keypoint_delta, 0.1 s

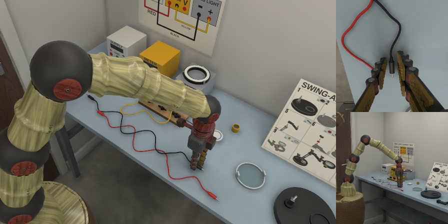R 175 822 506, 5 100 -3, 56 0 83, 22. Base. Camera 843, 7 74 67, 100 -9 0

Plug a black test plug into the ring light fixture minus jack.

R499503500513499518488499481 B500500500
